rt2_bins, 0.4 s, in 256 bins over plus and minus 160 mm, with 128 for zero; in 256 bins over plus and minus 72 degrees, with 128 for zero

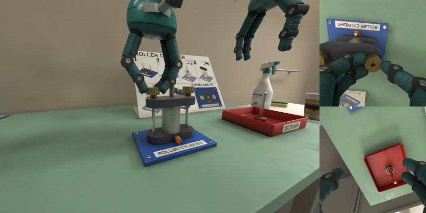R 495 -228 210, 1 1 -100, 100 7 1, 90, tips 0 -54 145, 12 53 147, -12 53 146. L 427 21 130, 0 1 -100, -43 90 1, 19, tips 0 20 146, 12 -17 146, -12 -14 146. Base. Head 1 13. Camera 193 2 140, 97 2 -22, 2 -100 0

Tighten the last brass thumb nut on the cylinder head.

0 128 128 128 128 128 128 72 128 128 128 128 128 128 128 128 128 127 133 151 128 128 135 133 128 146 128 128 110 129 128 108 129 128 128 128 128 128
